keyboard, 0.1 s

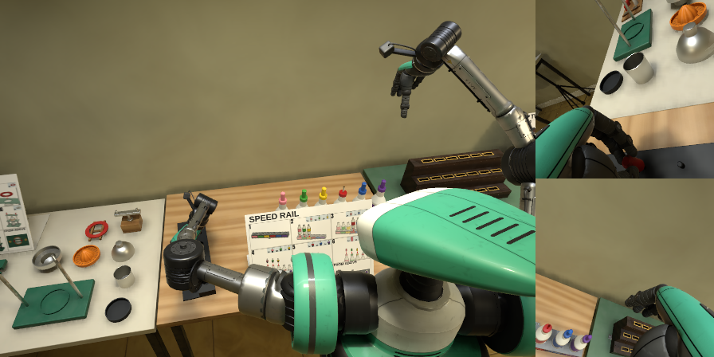R 351 444 814, 0 100 0, 10 0 99, 96, tips 15 -12 123, 21 106 124, 4 106 125, -13 107 122, -28 104 102. L -297 991 729, 0 100 0, 77 0 64, 8, tips 15 -34 123, 24 -56 125, 6 -56 125, -10 -40 62, -21 -40 56. Base. Camera 1049, 0 66 75, 100 0 0

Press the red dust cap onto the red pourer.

L> d9 r11 w11 e3 x8 ring 0 0 -2
